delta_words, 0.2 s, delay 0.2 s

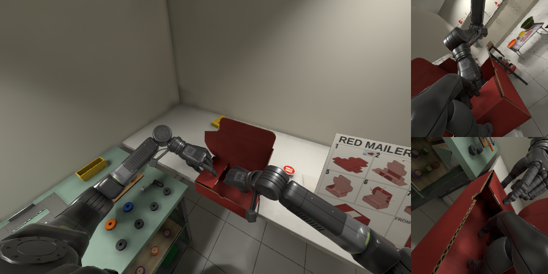R 113 554 344, 18 93 31, -86 0 52, 29, tips 14 16 124, 15 77 125, 6 43 74, -10 40 66, -22 39 59. L -3 502 378, 46 89 -1, -77 40 49, 36, tips 15 -14 124, 15 -87 125, 7 -43 74, -10 -40 66, -21 -39 60. Base. Head 22 38. Camera 1392, -1 64 77, 100 1 0

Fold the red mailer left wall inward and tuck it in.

R right 2 down 12 near 1 tipnear 1 close 16t506506500i501499499m500500500r500501499l501500499 L down 3 away 1 tipaway 1 tipleft 2 close 4i500508500m500500500r500500500l500500500 B500500500
